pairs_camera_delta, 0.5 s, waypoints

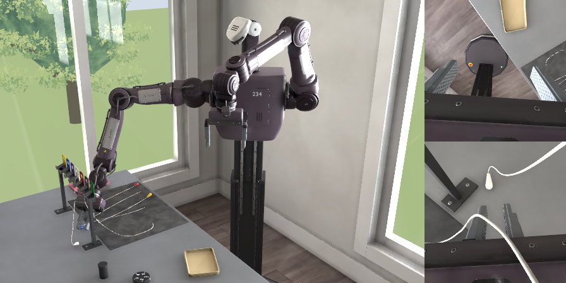R -514 338 1898, -18 87 -45, -97 -9 22, 24. L 46 7 1622, 1 93 37, -99 -4 10, 110. Camera 1049, 0 -93 -37

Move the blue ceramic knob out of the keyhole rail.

R: position x=-16 y=-33 z=+64 rotation rx=+6.3 ry=-4.2 rz=-3.0 | L: position x=+0 y=+0 z=+0 rotation rx=-0.1 ry=+0.0 rz=+0.1
